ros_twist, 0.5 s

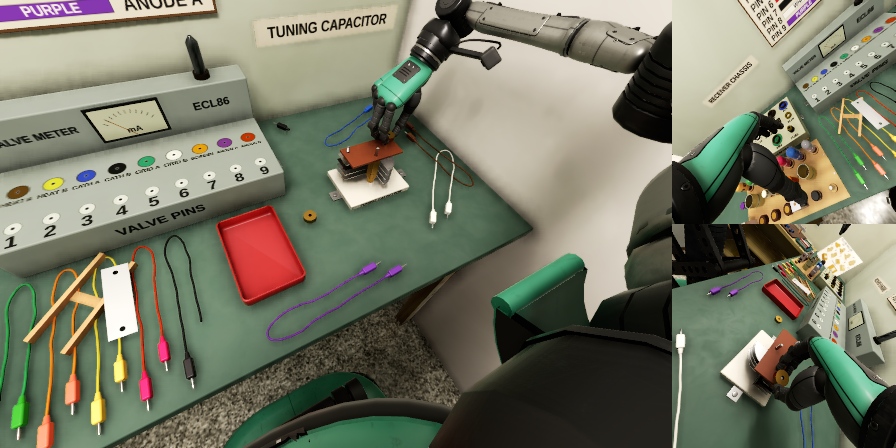R 506 -384 902, 1 0 -100, -13 99 0, 18, tips 15 31 124, 23 64 125, 6 64 125, -10 43 56, -22 42 51. L 320 378 1071, 0 0 -100, -100 0 0, 96, tips 15 12 123, 21 -106 124, 4 -106 125, -13 -107 122, -28 -104 102. Base. Head -28 47. Camera 134 -36 1261, 49 -32 -81, -46 -89 7

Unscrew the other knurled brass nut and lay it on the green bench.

right_twist: {linear: {x: 0.003, y: 0.000, z: 0.001}, angular: {x: 0.00, y: 0.01, z: 1.77}}
right_gripper: {position: 0.016}
right_thumb: {thumb_x: 0.001, thumb_y: -0.021, thumb_z: 0.006}
right_index: {index_x: 0.002, index_y: 0.013, index_z: 0.003}
right_middle: {middle_x: 0.000, middle_y: 0.013, middle_z: 0.005}
right_ring: {ring_x: 0.000, ring_y: 0.000, ring_z: 0.000}
right_little: {little_x: 0.000, little_y: 0.000, little_z: 0.000}
left_twist: {linear: {x: 0.000, y: 0.000, z: 0.000}, angular: {x: 0.00, y: 0.00, z: 0.00}}
left_gripper: {position: 0.096}
left_thumb: {thumb_x: 0.000, thumb_y: 0.000, thumb_z: 0.000}
left_index: {index_x: 0.000, index_y: 0.000, index_z: 0.000}
left_middle: {middle_x: 0.000, middle_y: 0.000, middle_z: 0.000}
left_ring: {ring_x: 0.000, ring_y: 0.000, ring_z: 0.000}
left_little: {little_x: 0.000, little_y: 0.000, little_z: 0.000}
cmd_vel: {linear: {x: 0.000, y: 0.000}, angular: {z: 0.000}}
head: {pan: 0.00, tilt: 0.00}
